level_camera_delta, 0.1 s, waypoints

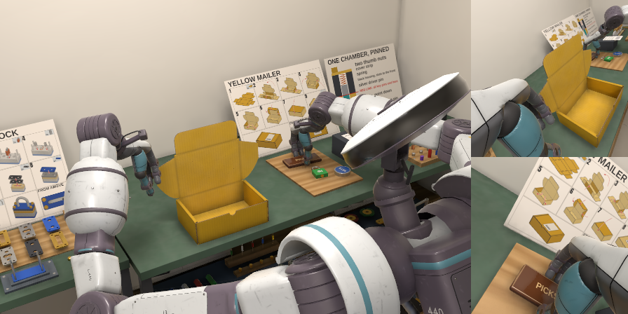R 186 938 1843, 0 100 0, -35 0 94, 49, tips 21 23 153, 30 91 154, 6 92 154. L -268 761 1376, 26 97 -2, -7 0 -100, 36, tips 21 -30 153, 30 -86 155, 6 -86 155. Base. Camera 1849, -2 45 89, 100 5 0

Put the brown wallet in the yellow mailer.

R500489500500500500485t502529494i500481496m500489497 L501500500500500500501t500500500i500500500m500500500 B500500500
